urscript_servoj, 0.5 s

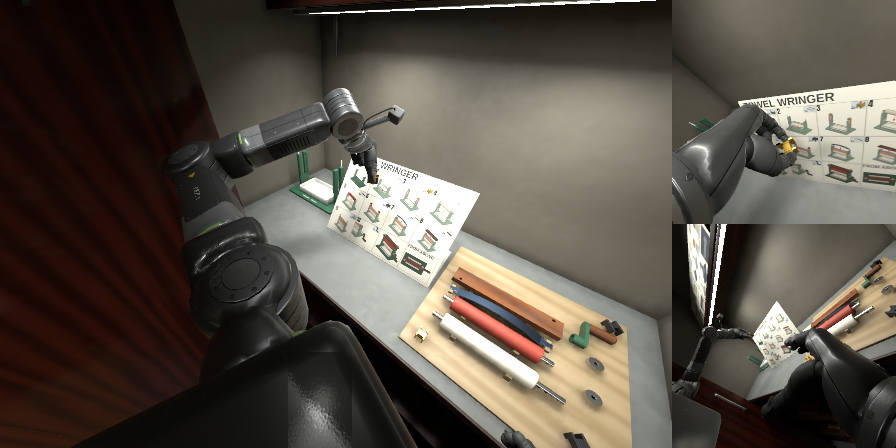R joints -31 12 -2 139 -87 58 -162, 197 -20 182, -28 96 6, 96 27 3, 96, tips 15 -12 123, 21 106 124, 4 106 125, -13 107 122, -28 104 102. L joints 92 100 -75 114 70 -76 67, 374 531 273, 20 -18 -96, -67 -74 0, 8, tips 17 -30 124, 16 -60 126, 6 -45 63, -10 -43 56, -22 -42 51. Torso joints 388. Base. Head 63 41. Camera 26 78 588, 34 67 -66, 89 -45 0
servoj([-0.5432, 0.2084, -0.0431, 2.4243, -1.5098, 1.0148, -2.8306]) # right
rq_move(0) # right
set_thumb([0.015, -0.012, 0.123]) # right
set_index([0.021, 0.106, 0.124]) # right
set_middle([0.004, 0.106, 0.125]) # right
set_ring([-0.013, 0.107, 0.122]) # right
set_little([-0.028, 0.104, 0.102]) # right
servoj([1.6121, 1.7490, -1.3110, 1.9848, 1.2262, -1.3288, 1.1726]) # left
rq_move(234) # left
set_thumb([0.017, -0.030, 0.124]) # left
set_index([0.016, -0.060, 0.126]) # left
set_middle([0.006, -0.045, 0.063]) # left
set_ring([-0.010, -0.043, 0.056]) # left
set_little([-0.022, -0.042, 0.051]) # left
set_torso([0.388])
set_base([0.000, 0.000, 0.0000])
set_head([1.0996, 0.7204])

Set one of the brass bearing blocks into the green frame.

servoj([-0.5433, 0.2085, -0.0425, 2.4242, -1.5087, 1.0151, -2.8311]) # right
servoj([1.5622, 1.6861, -1.2844, 1.7847, 1.0647, -1.4327, 1.3790]) # left
rq_move(255) # left
set_thumb([0.019, -0.051, 0.117]) # left
set_index([0.019, -0.041, 0.118]) # left
set_little([-0.021, -0.041, 0.052]) # left
set_base([0.000, 0.000, 0.0004])
